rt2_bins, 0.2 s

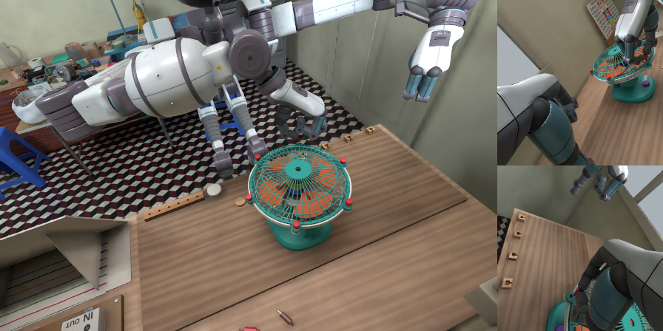R 723 58 1015, 6 -10 -99, 51 86 -5, 0, tips 24 43 133, 27 69 136, 9 55 79. L 782 320 1062, 12 -12 -99, -70 70 -17, 44, tips 22 13 152, 30 -52 79, 7 -50 80. Base. Camera 1143 -180 1454, -67 14 -73, 35 93 -13

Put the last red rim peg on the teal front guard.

0 128 129 124 127 125 128 255 128 128 128 128 128 128 128 128 128 128 128 128 128 128 128 161 128 128 128 128 128 128 128 128 128 128 128 128
